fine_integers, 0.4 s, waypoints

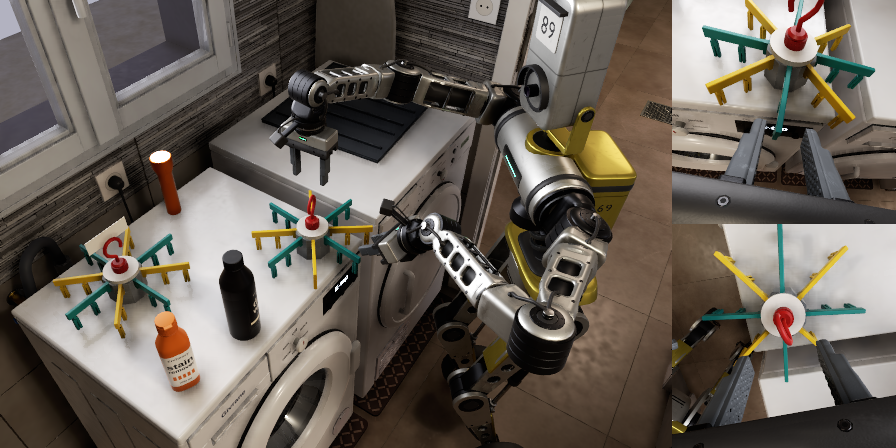R 542 -30 1152, 1 0 -100, 83 -55 1, 59. L 416 89 1046, 54 -52 -66, -70 -72 0, 34. Base. Camera 544 935 1915, -4 -72 -69, -100 6 0
54213,-2984,115215,27623,14873,87,5888,41627,8928,104592,24240,-9805,10889,3368,0,0,0

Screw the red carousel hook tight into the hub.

done
